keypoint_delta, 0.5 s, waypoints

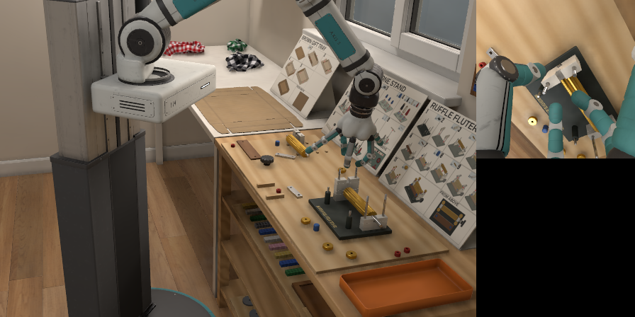R 331 639 1488, -5 97 22, 28 22 -93, 43, tips 0 -32 147, 113 -37 129, 17 23 146, -17 23 147, -112 -36 130. Base. Camera 792, 1 40 92, 100 -3 0

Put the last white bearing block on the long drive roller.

R480488680455508446504498484t500503499i501500500m500500500r500500500l499500499 B500500500
